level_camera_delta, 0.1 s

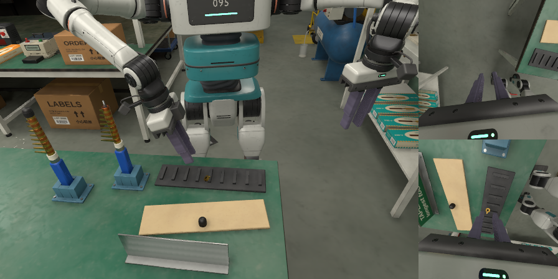R -85 481 550, 32 95 -3, 9 0 100, 25. L 351 413 574, -3 99 10, -98 0 -22, 26. Base. Camera 590, -4 62 79, 100 6 0

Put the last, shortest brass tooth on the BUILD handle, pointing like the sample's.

R510525500500504498500 L500500500 B500500500
